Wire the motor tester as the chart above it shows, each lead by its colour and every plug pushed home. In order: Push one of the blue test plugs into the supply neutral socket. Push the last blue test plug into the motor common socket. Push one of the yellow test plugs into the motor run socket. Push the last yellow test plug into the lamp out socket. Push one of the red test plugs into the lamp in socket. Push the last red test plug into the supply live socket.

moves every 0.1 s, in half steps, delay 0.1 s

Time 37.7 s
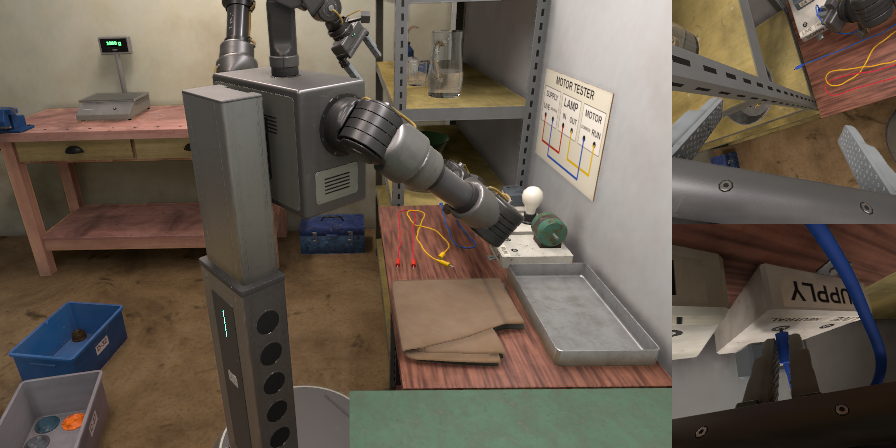C525 R615656625565557551438500579011e587624520 L525555637557579523455553429110e434487654

R500524500498500502500
R500500502498500502500
hold
hold
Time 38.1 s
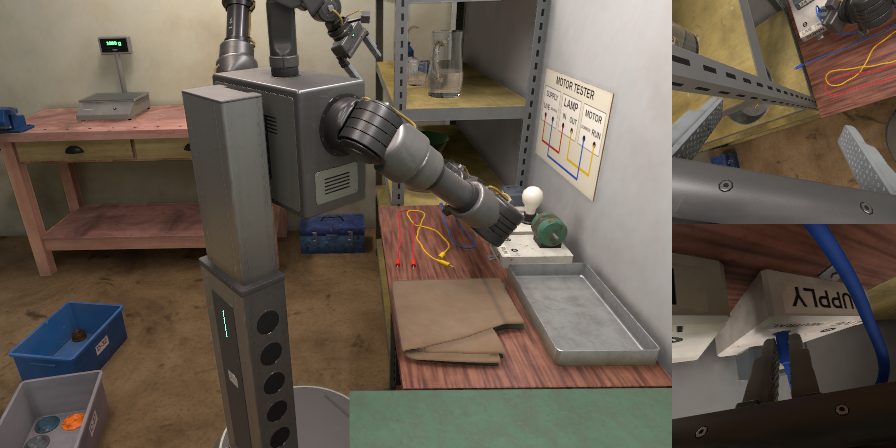C525 R615657625564558550438501579011e587624520 L525555637557579523455553429110e434487654

hold
hold
hold
R498496502
R500496502
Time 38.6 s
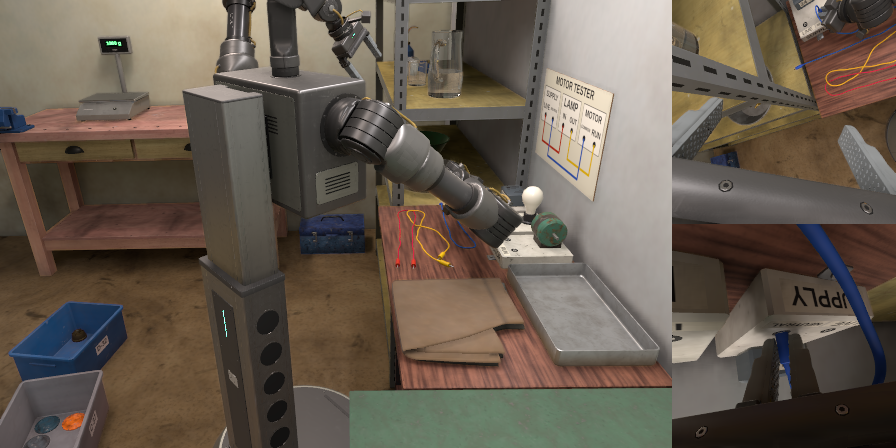C525 R615657625564558550438500579011e587624520 L525555637557579523455553428110e434487654

hold
hold
hold
R500500500500500500500
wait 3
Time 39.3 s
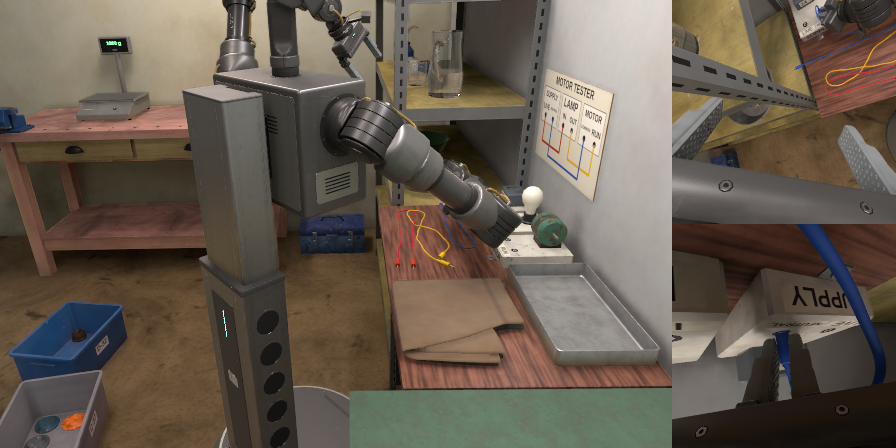C525 R615657625564559550439500579011e586625520 L525555637557579523455553429110e434487654

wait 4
R500500500500500500511
hold
hold
hold
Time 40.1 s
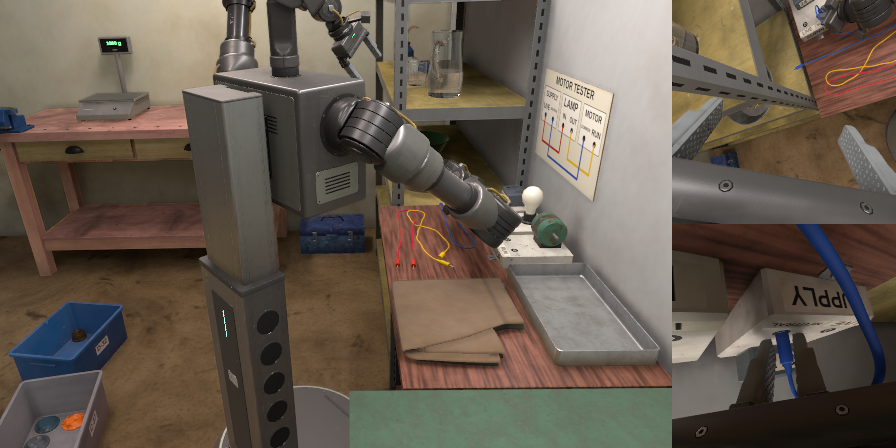C525 R615657625564558550438500579022e587625520 L525555637557579523455553429110e434487654

hold
R490494494
R474486483502500500500
R457472473500494498500
R441460464494486492500
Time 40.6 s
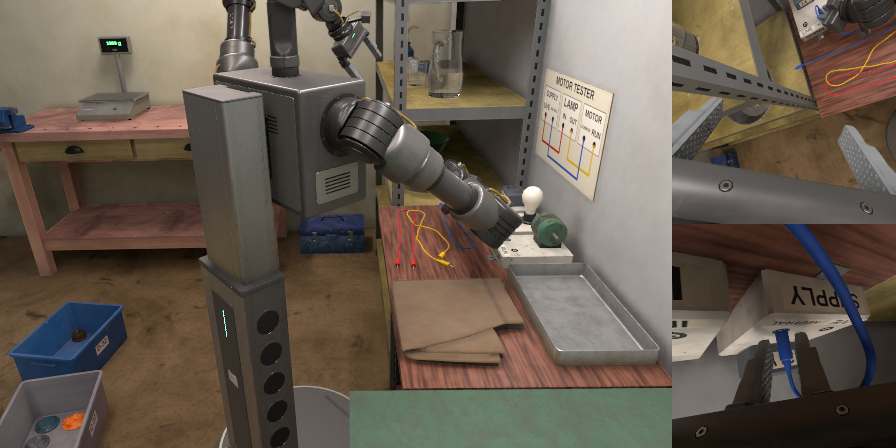C525 R613656624564558550438500579022e587625519 L525555637557579523455553428110e434487654

R441456468484470482500
R450462481475450471500
R460466491469436461500e523478463
R468470495469432457500e533462469
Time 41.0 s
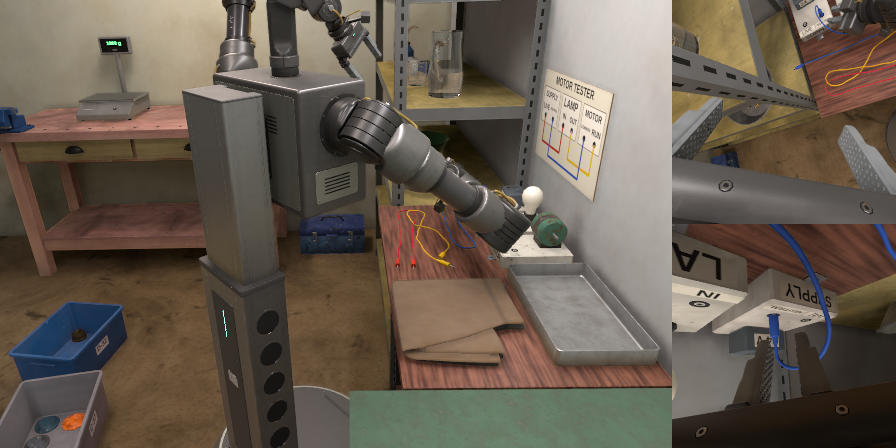C525 R601648618560556557424515564022e589624512 L525555637557579523455553429110e434487654

R470472499469432455500e541448477
R470474503469432453500e538446483
R472476507471432451500
R474476509473434449500
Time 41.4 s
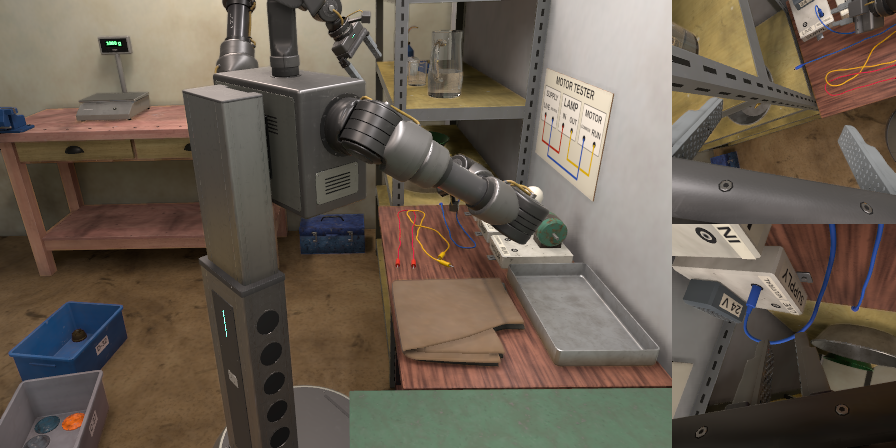C525 R595642617546553571415551517022e596614507 L525555637557579523455553429110e434487654

R478480511473436447500
R478482515475436447500
R481486520477438445500
R481488522479438443500
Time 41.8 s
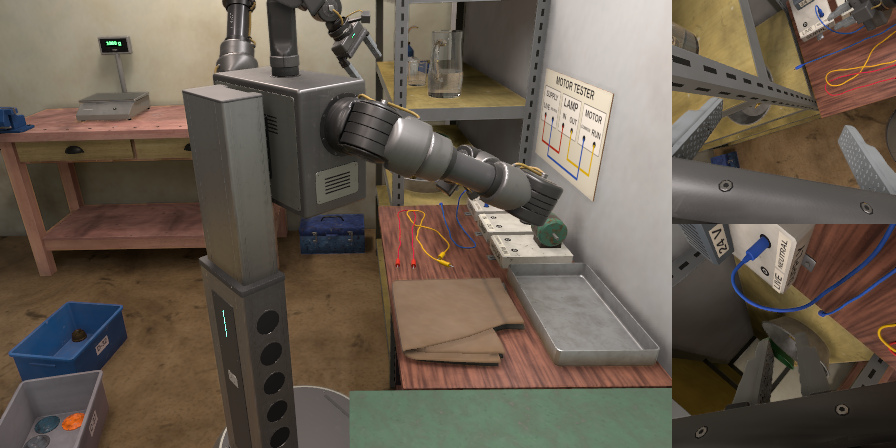C525 R590638620531553579443577471022e602604506 L525555637557579523455553429110e434487654

R483492526480438441500
R485496528480440441500
R489502530480440441500e511456534
R489508532480440439500e509456540
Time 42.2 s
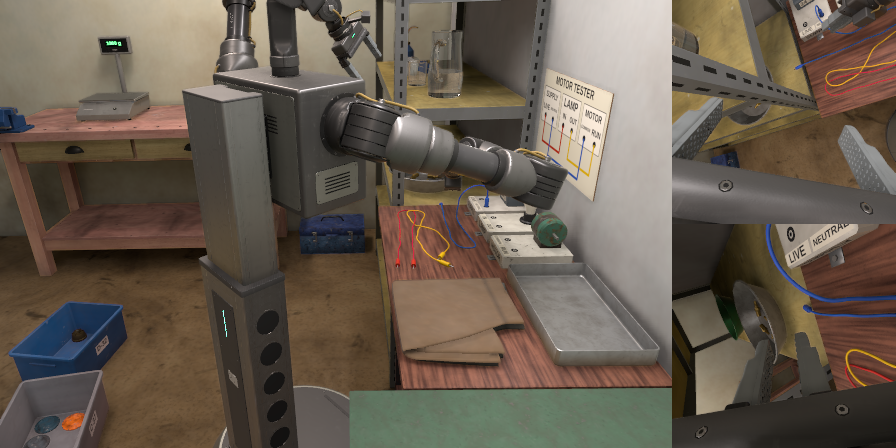C525 R587636625518555582495583445022e604597510 L525555637557579523455553429110e434487654

R491514534480440437500e505460544
R493520534482442439500e499468548
R495528534482442439500e497470550
R497534534480442439500
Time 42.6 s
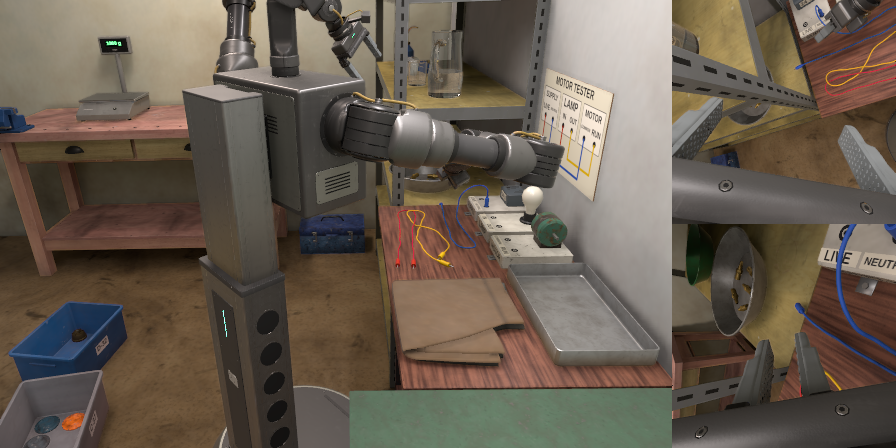C525 R585639632509561579552565444022e605589519 L525555637557579523455553429110e434487654

R499538532480444441500
R501544530479446443500
R501546526481452451500
R501540520483458460500
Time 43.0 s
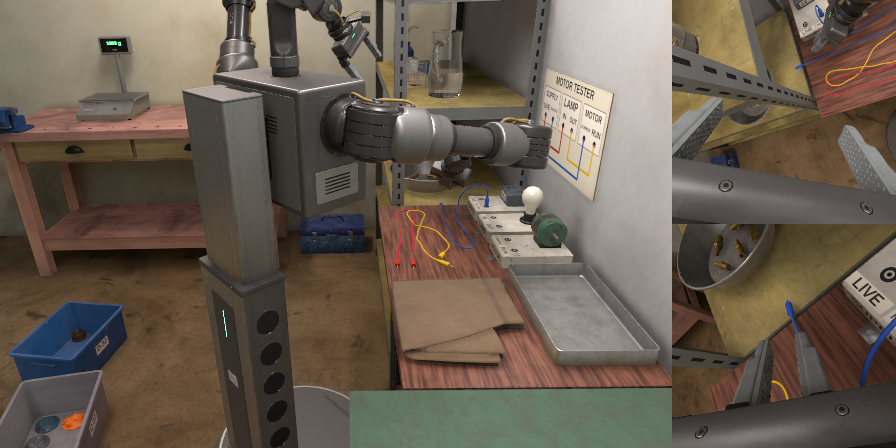C525 R584647638505569572590528467022e603583531 L525555637557579523455553429110e434487654

R500534514485468470500
R500526508489476478500
R500516506492486486500
R500508502
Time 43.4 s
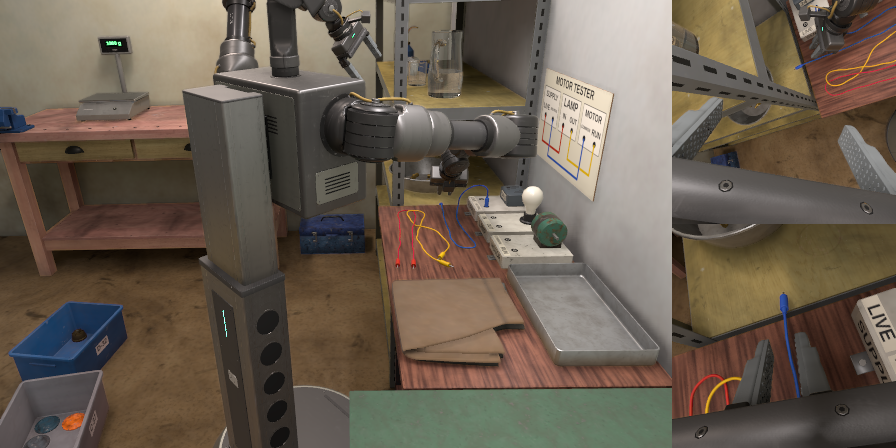C525 R585654642505575566599503489022e600581539 L525555637557579523455553429110e434487654

hold
hold
hold
hold
hold
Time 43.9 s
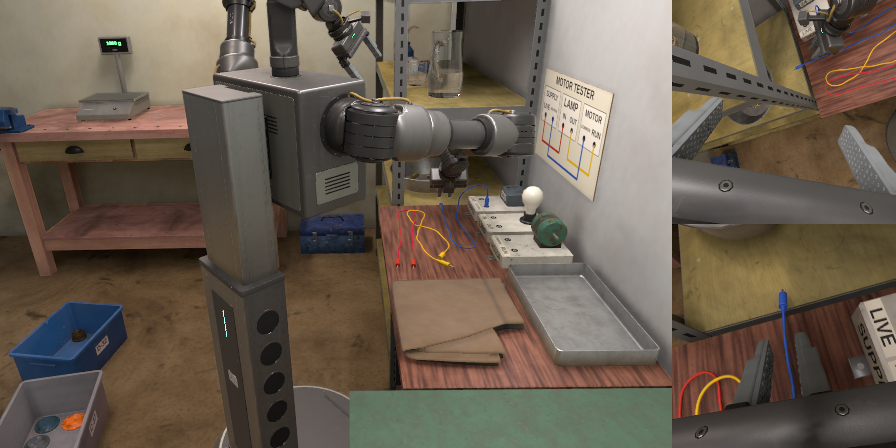C525 R585655642505576565600500492022e599581541 L525555637557579523455553428110e434487654

hold
R502500498
hold
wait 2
R500506514
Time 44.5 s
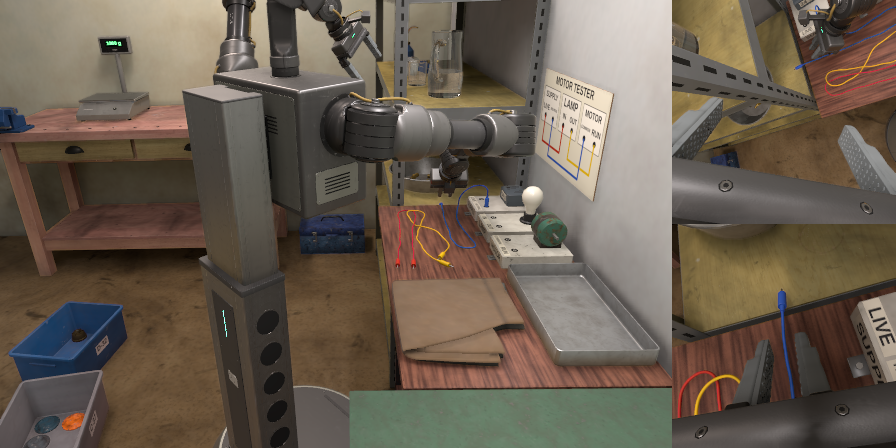C525 R585656642505576565600500492022e600581540 L525555637557579523455553429110e434487654

R499512528498500500500
R497522540496500500500
R499528544494500500500
R499534536494500500500
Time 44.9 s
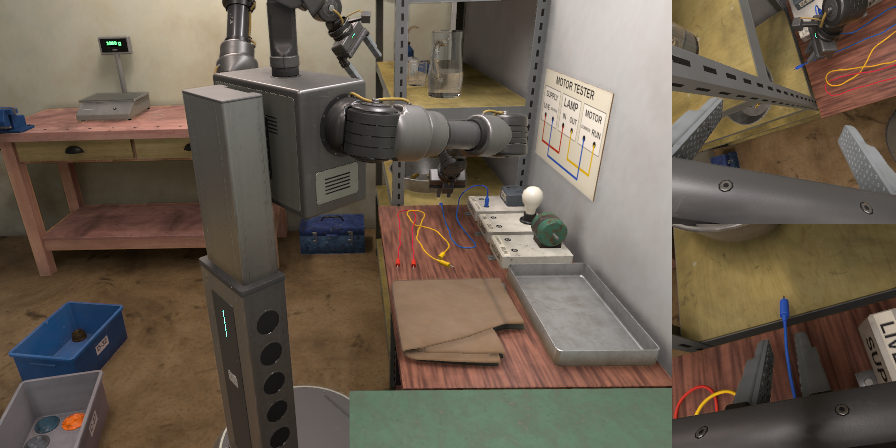C525 R585659648505577564600500492022e597582545 L525555637557579523455553429110e434487654

R499534526496500500500
R500532512
R500528504
R502522502
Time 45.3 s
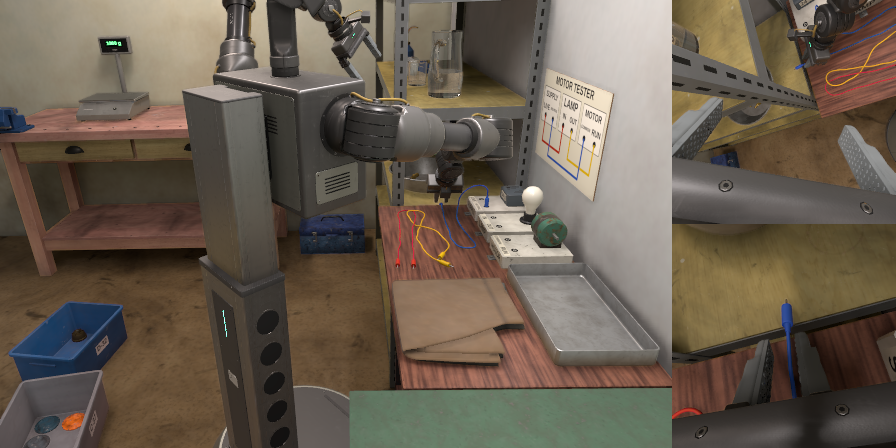C525 R585666652505579562600500492022e591586552 L525555637557579523455553429110e434487654

R500516500
R500508500
hold
R500500500
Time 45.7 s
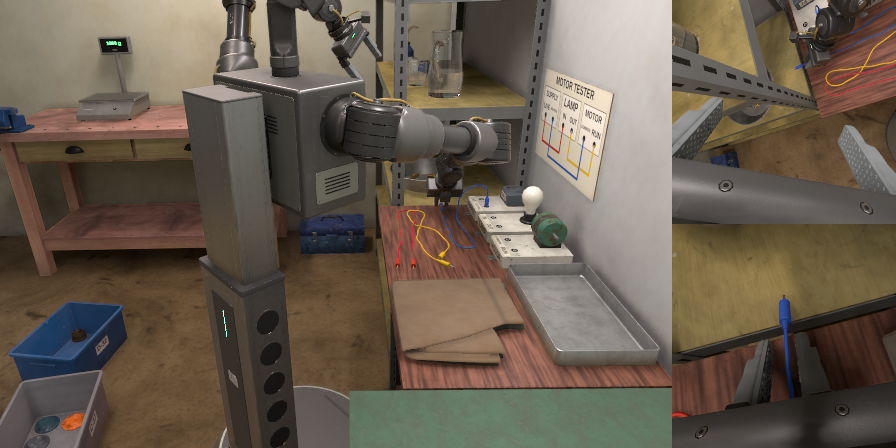C525 R585668653505578562600500492022e590588553 L525555637557579523455553429110e434487654

R498500500500500500478
hold
R500500500
hold
hold
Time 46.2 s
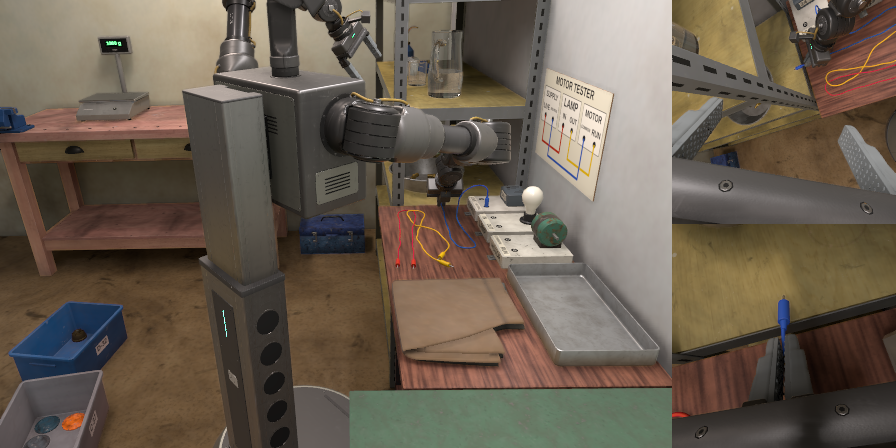C525 R585668653505578562600500492003e590588553 L525555637557579523455553429110e434487654

hold
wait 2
R500490498
R498478494
R496468482
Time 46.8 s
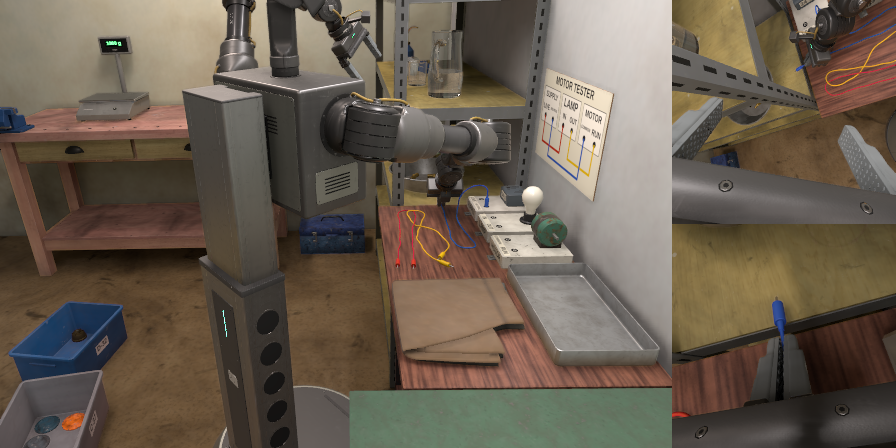C525 R585668652505578562600500492003e590588553 L525555637557579523455553428110e434487654

R495468466
R493480450
R492494438
R490510436e527496453
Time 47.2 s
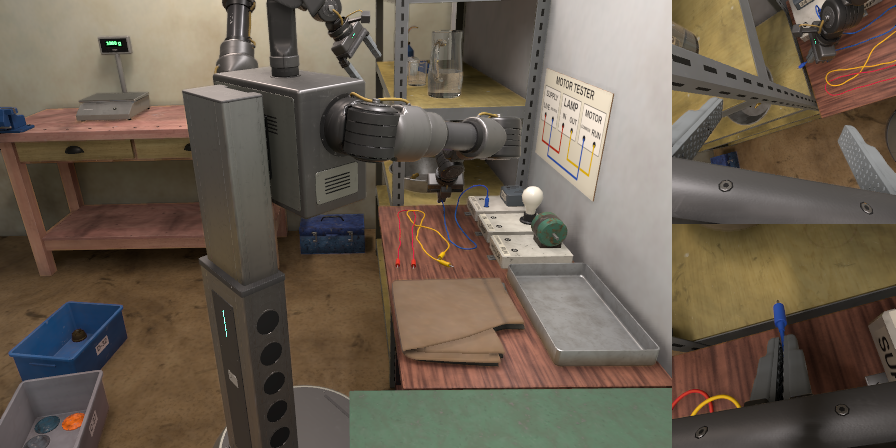C525 R584662648505578562600500492003e595584547 L525555637557579523455553428110e434487654

R490516442e521504457
R491520452e515508464
R493522462e511512470
R495518472e507512480
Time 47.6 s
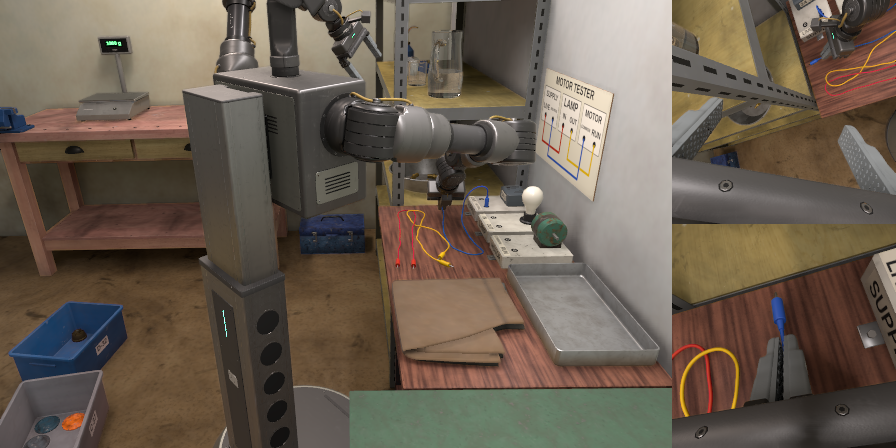C525 R582665634505578562600500492003e600585538 L525555637557579523455553429110e434487654

R497514480500500500519
R498508490
hold
hold
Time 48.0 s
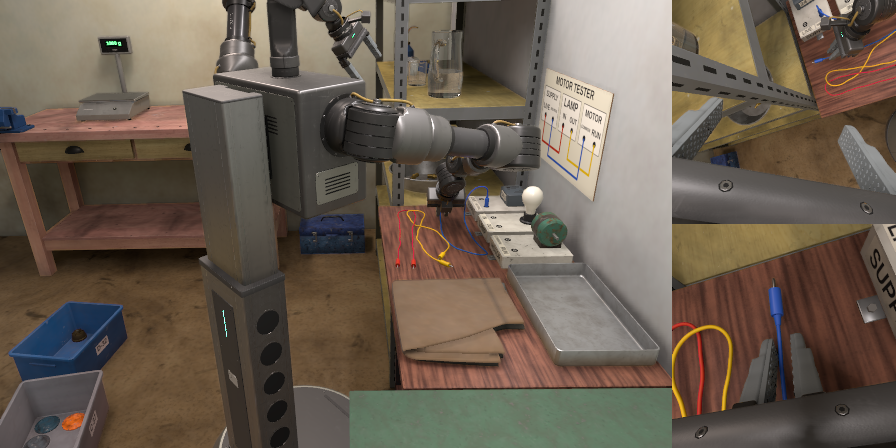C525 R581668630505578562600500492021e601587534 L525555637557579523455553429110e434487654

hold
R500492500
R500480500
R502466502504500500500
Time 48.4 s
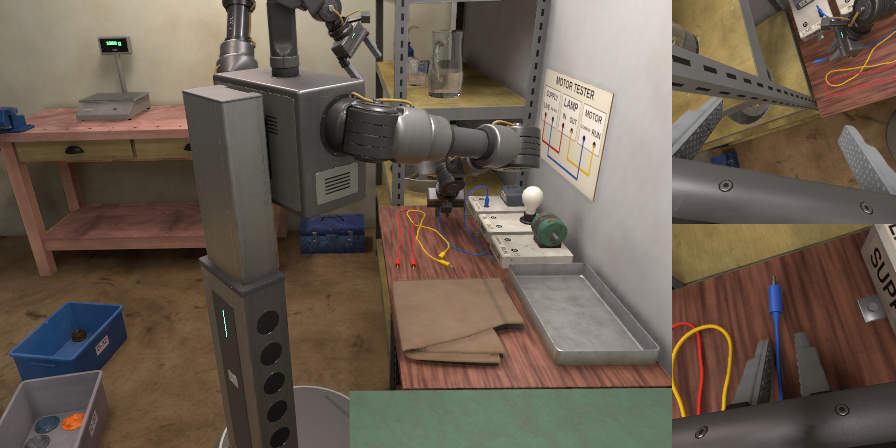C525 R581668630505578562600500492022e601587534 L525555637557579523455553428110e434487654

R502458504
R500458506504500500500
R498462508504500500500
R500472506
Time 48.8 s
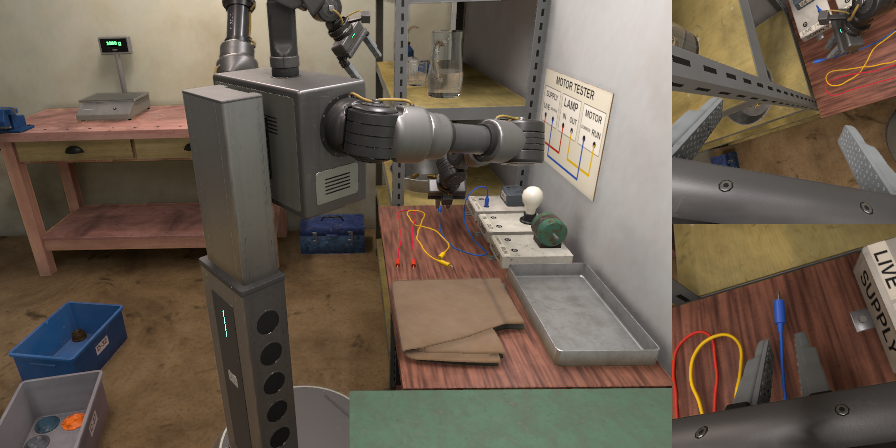C525 R581660631505577564600500492022e602583533 L525555637557579523455553429110e434487654

R500478506502498500500
hold
R500496502502500500500
hold
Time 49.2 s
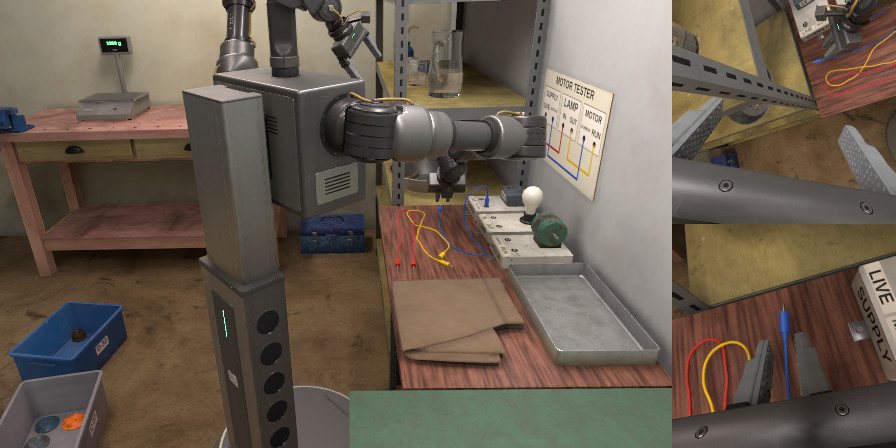C525 R581656632505576565600500492022e603580533 L525555637557579523455553429110e434487654

hold
R502506514500504500500
R501514528500508500500
R501522538500512500500
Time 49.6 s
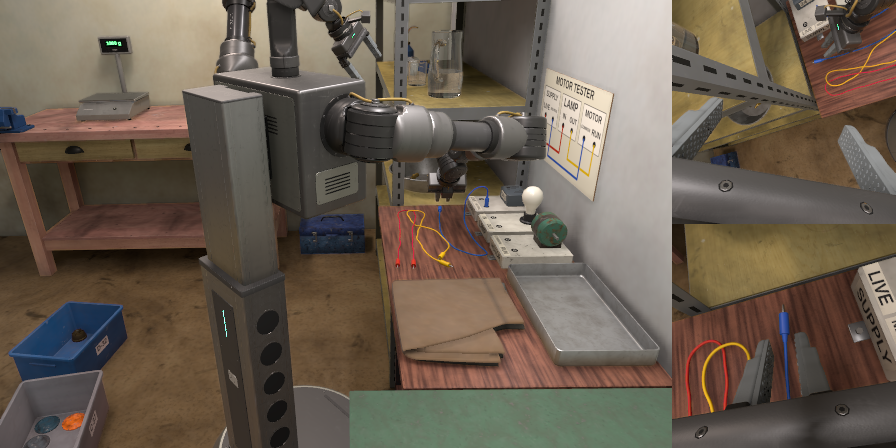C525 R581656633506576565600500491022e603581534 L525555637557579523455553429110e434487654

R501530540500514500500
R501534534500514498500
R501534522500512498500
R502530512
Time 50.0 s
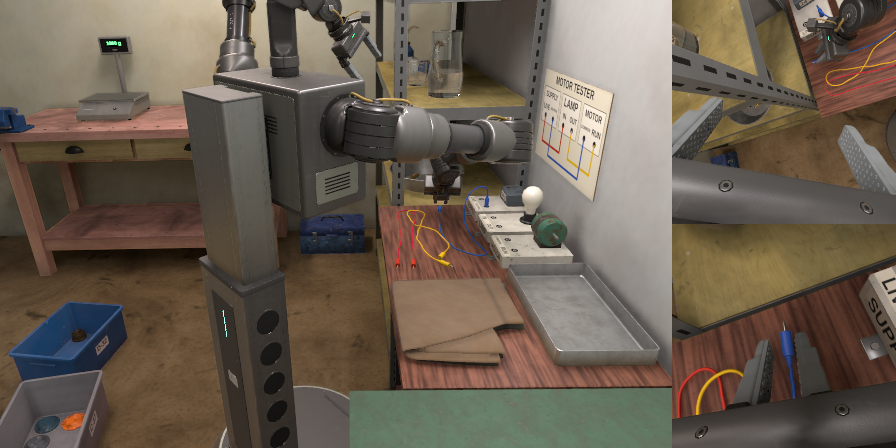C525 R582662641511576564598500482022e598586542 L525555637557579523455553428110e434487654

R502528504
R500522502
R500516500
R500508500
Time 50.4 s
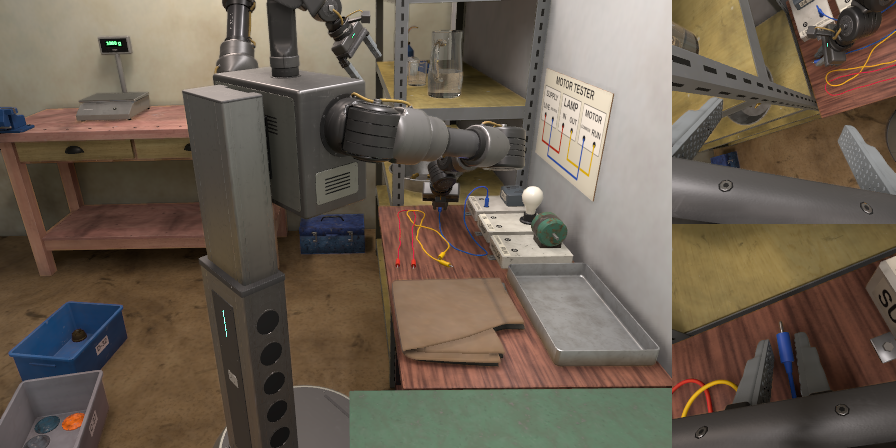C525 R582667642514576564598500479022e596590544 L525555637557579523455553429110e434487654

hold
hold
R500502500500500500478
hold
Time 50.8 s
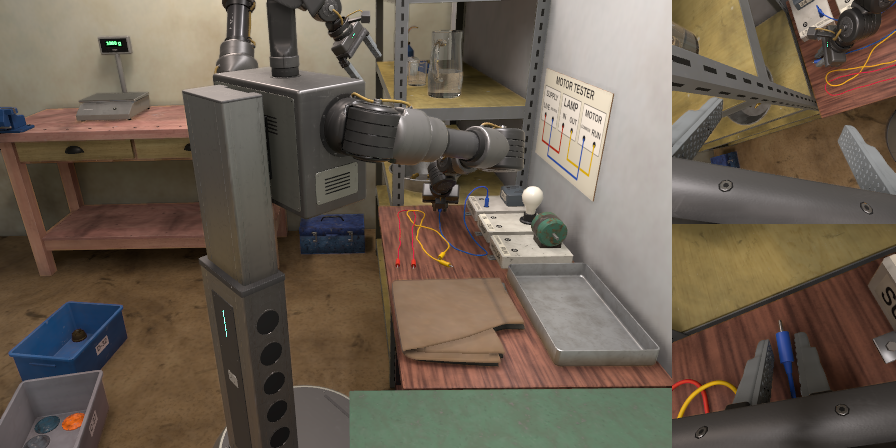C525 R582668642514576564598500479022e595590544 L525555637557579523455553429110e434487654

hold
hold
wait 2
R502480496500502502500
R504458492500508506500
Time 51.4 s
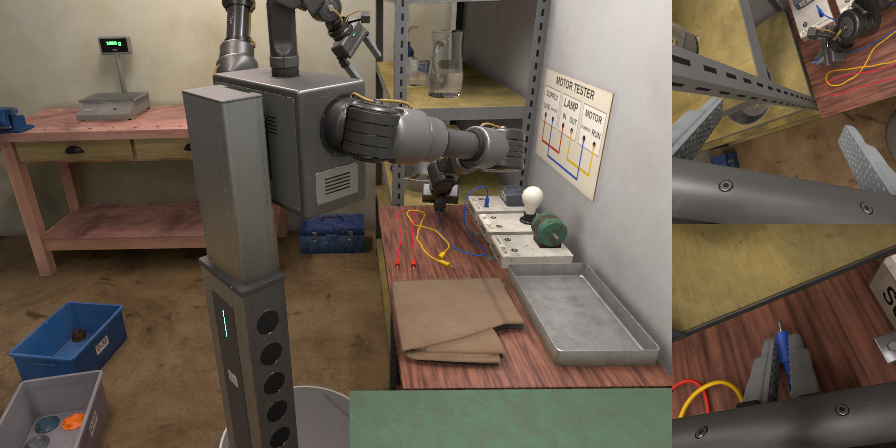C525 R582668642514575564598500480011e595590544 L525555637557579523455553429110e434487654

R504436486504524516500
R507430476509542528500e521474473
R511432464513558538500
R515436456517566546500
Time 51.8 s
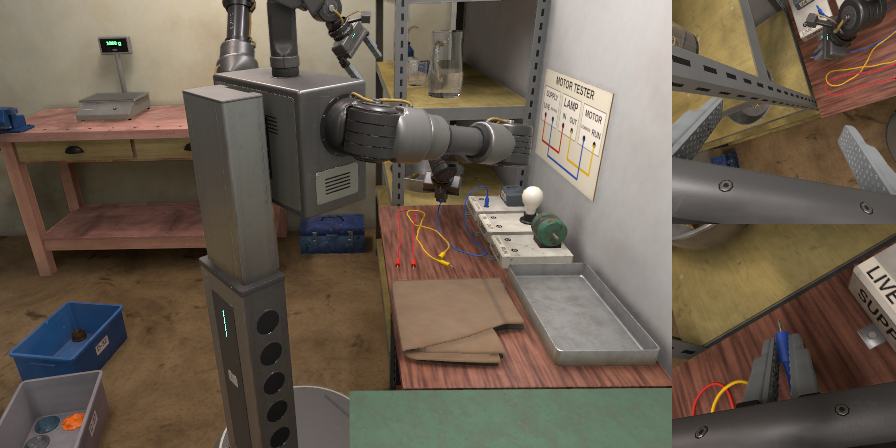C525 R583658639516575564593511464011e599586540 L525555637557579523455553428110e434487654

R519444448519570549500
R522448441519572551500
R522456435521570551500
R524460431521570549500e520496442
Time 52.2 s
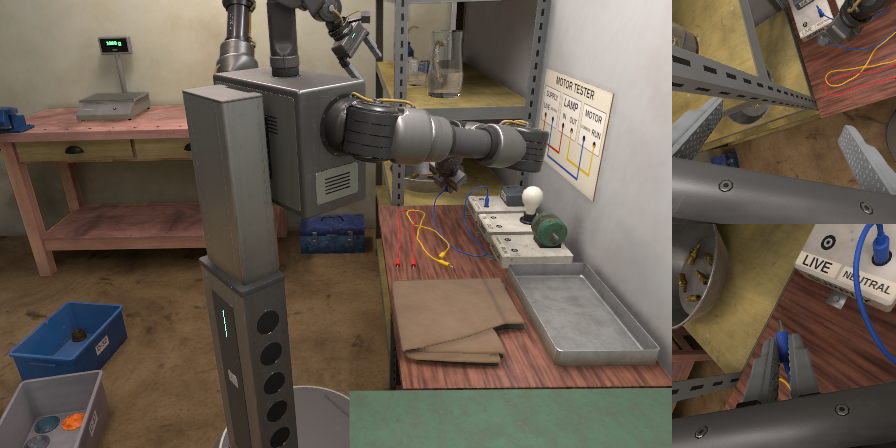C525 R586646629522573564557544431011e603586530 L525555637557579523455553428110e434487654

R526466425523570549500e518494438
R526470423525568549500
R528478419525568549500
R530482417527570549500
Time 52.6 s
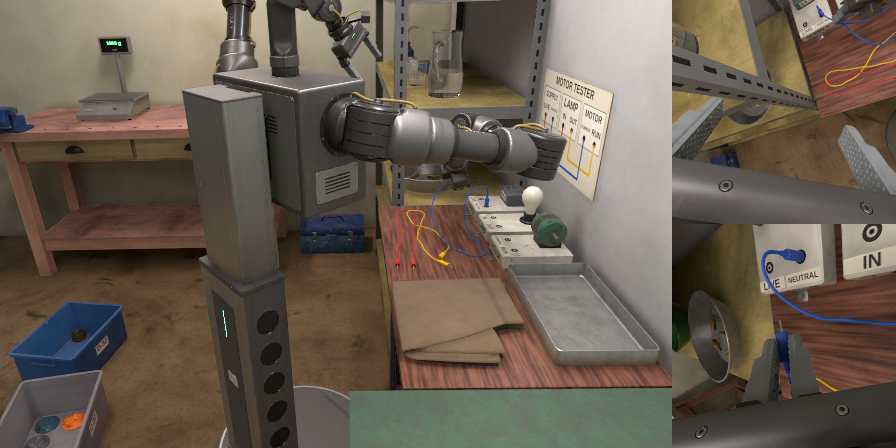C525 R591638614528571564502566425011e607585517 L525555637557579523455553428110e434487654

R530488417527568549500
R530492419529566549500
R530498419531568549500
R532502419531568547500
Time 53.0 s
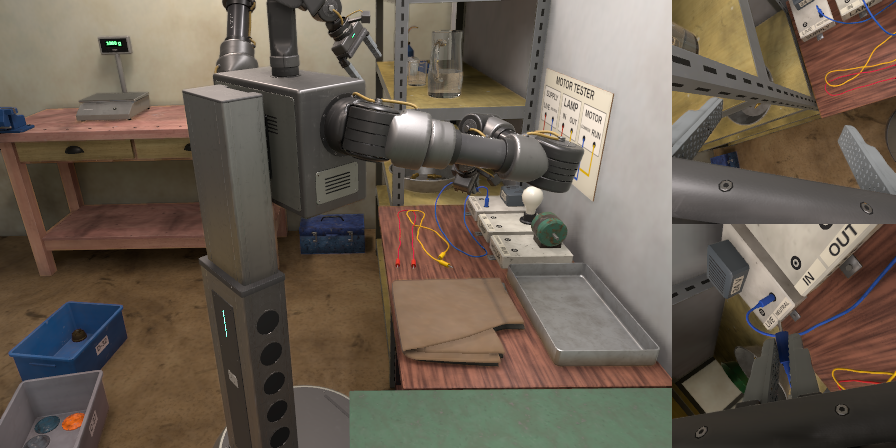C525 R597635599534570563453571447011e608586501 L525555637557579523455553429110e434487654

R532508423533568547500e494502416
R530514427535568547500
R528520433537566547500
R528524439537566545500
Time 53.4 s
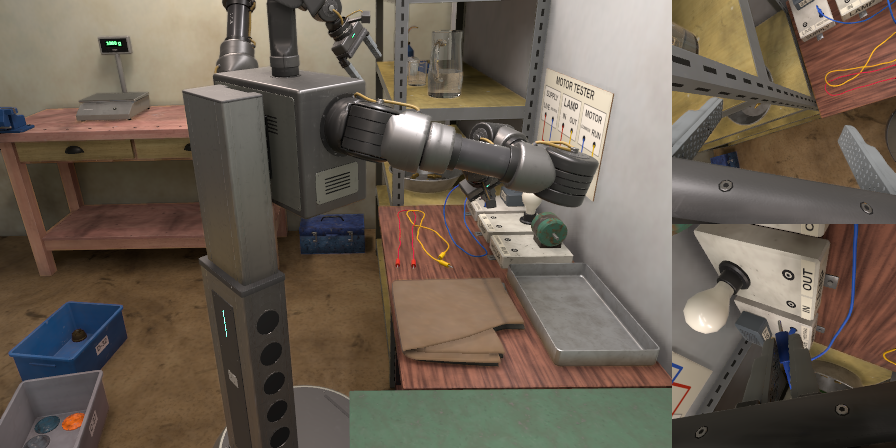C525 R604636581541568560414551501011e607587484 L525555637557579523455553429110e434487654

R527528447537564543500
R525534455537562541500
R523538463533552533500
R519542470525540525500
